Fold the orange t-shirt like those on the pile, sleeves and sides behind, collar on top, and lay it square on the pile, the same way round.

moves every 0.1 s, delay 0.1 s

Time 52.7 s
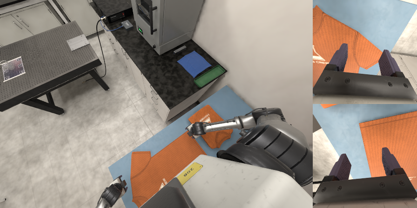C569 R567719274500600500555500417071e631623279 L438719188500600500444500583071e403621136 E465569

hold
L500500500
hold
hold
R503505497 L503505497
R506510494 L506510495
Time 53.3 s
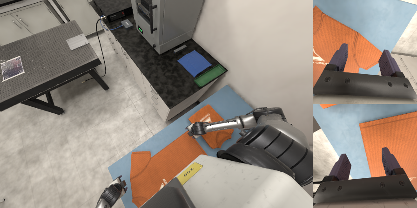C569 R567719274500600500555500417071e631623278 L438719188500600500444500583071e403621136 E465569

R509514491 L509514492
R509516491 L510516490
R510519490 L512519489
R512521488 L514521488
R514522487 L514522487
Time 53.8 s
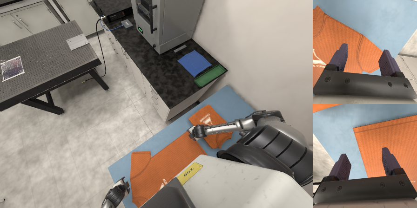C569 R571727269500600500555500417071e631625274 L443727184500600500444500583071e408626135 E465569

R513523486 L514522487
R513524486 L514523486
R513524486 L515523487
R513522486 L515522487
R512521487 L513521488
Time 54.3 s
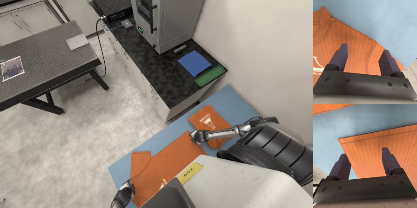C569 R578740262500600500555500417071e629630267 L451739177500600500444500583071e417633135 E465569

R512520489 L512520489
R510518490 L511518490
R509514492 L509514492
R506511493 L507511494
R504506496 L504506496
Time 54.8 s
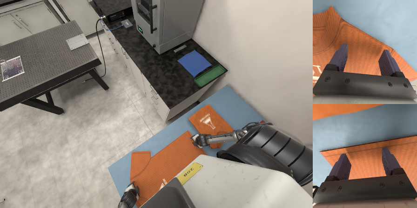C569 R584749257500600500555500417071e627634262 L457749171500600500444500583071e423638135 E465569

hold
R500500500
hold
hold
hold
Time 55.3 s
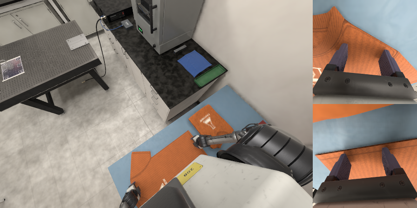C569 R585750256500600500555500417071e627634261 L458750171500600500444500583071e424638135 E465569

R500501500 L500501500
R500502500 L500502500
R500504500 L500503500
R500504500
R500504500 L500502500
R500503500 L500502500
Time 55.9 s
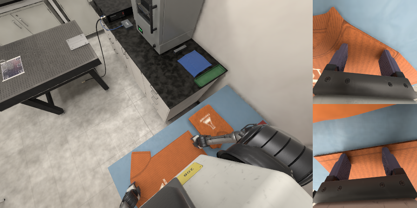C569 R584752256500600500555500417071e626635261 L457751171500600500444500583071e424639135 E465569

R500503500 L500503500
R500504500
R500504500 L500502500
R500505500 L500502500
L500503500
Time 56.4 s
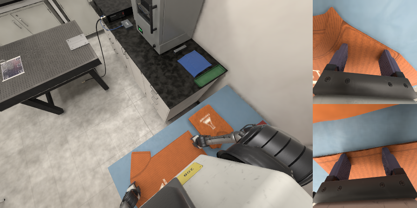C569 R584753256500600500555500417071e625636261 L457752171500600500444500583071e425639136 E465569

R500504500 L500502500500500499497
L500501500500500499509
R500503500 L500501500500500500500
L500501500500500501490
hold
